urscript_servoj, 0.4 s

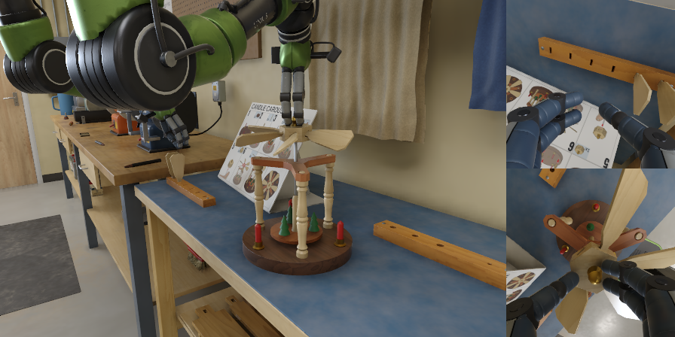R joints -9 1 117 13 -80 162, 502 -128 280, -1 0 -100, -87 -50 1, 25, tips 0 -22 145, 12 20 146, -12 20 147. L joints 21 9 87 -17 -71 -108, 564 384 163, 27 -27 -92, 12 96 -25, 18, tips 0 18 146, 12 -17 146, -12 -17 147. Torso joints 831. Base. Camera -72 -590 361, 68 69 -24, 71 -70 -3
servoj([-0.1597, 0.0161, 2.0381, 0.2310, -1.3979, 2.8203]) # right
rq_move(205) # right
set_thumb([0.000, -0.022, 0.145]) # right
set_index([0.012, 0.020, 0.146]) # right
set_middle([-0.012, 0.020, 0.147]) # right
servoj([0.3622, 0.1575, 1.5209, -0.2981, -1.2427, -1.8803]) # left
rq_move(219) # left
set_thumb([0.000, 0.018, 0.146]) # left
set_index([0.012, -0.017, 0.146]) # left
set_middle([-0.012, -0.017, 0.147]) # left
set_torso([0.831])
set_base([0.000, 0.000, 0.0000])

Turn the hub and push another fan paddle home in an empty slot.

set_thumb([0.000, -0.021, 0.145]) # right
servoj([0.4008, 0.1658, 1.3909, -0.4586, -0.9392, -1.9042]) # left
set_index([0.012, -0.016, 0.146]) # left
set_base([0.000, 0.000, 0.0003])
